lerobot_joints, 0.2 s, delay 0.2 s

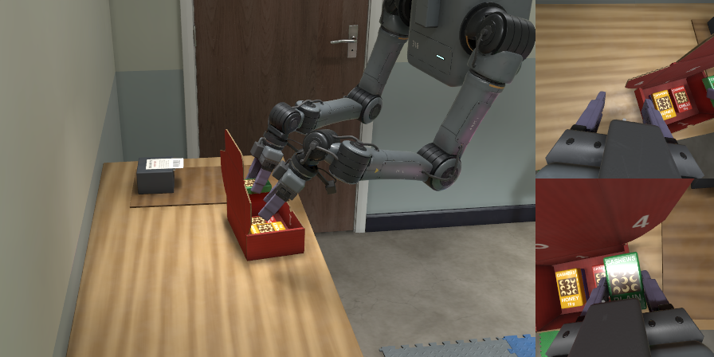R joints 12 8 -30 96 4 -82 29, 538 -108 113, 42 -2 -91, -3 -100 1, 58. L joints 17 -5 15 97 -66 -75 27, 584 182 189, 53 -26 -81, -44 -90 0, 66. Torso joints 554. Base. Camera 1010 1579 948, -26 -87 -42, -96 29 1
{"right_j1.pos": 12.0, "right_j2.pos": 8.0, "right_j3.pos": -29.7, "right_j4.pos": 96.2, "right_j5.pos": 3.7, "right_j6.pos": -81.5, "right_j7.pos": 28.5, "right_grip.pos": 61, "left_j1.pos": 16.5, "left_j2.pos": -5.2, "left_j3.pos": 14.8, "left_j4.pos": 96.8, "left_j5.pos": -65.8, "left_j6.pos": -74.9, "left_j7.pos": 27.3, "left_grip.pos": 70, "t1.pos": 554.3, "forward.pos": 0.0, "left.pos": 0.0, "turn_left.pos": 0.0}

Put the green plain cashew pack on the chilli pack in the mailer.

{"right_j1.pos": 17.1, "right_j2.pos": 5.9, "right_j3.pos": -39.0, "right_j4.pos": 91.1, "right_j5.pos": 7.7, "right_j6.pos": -81.9, "right_j7.pos": 33.2, "right_grip.pos": 58, "left_j1.pos": 16.5, "left_j2.pos": -5.2, "left_j3.pos": 14.7, "left_j4.pos": 96.8, "left_j5.pos": -65.8, "left_j6.pos": -74.8, "left_j7.pos": 27.3, "left_grip.pos": 70, "t1.pos": 554.4, "forward.pos": 0.0, "left.pos": -0.1, "turn_left.pos": 0.0}
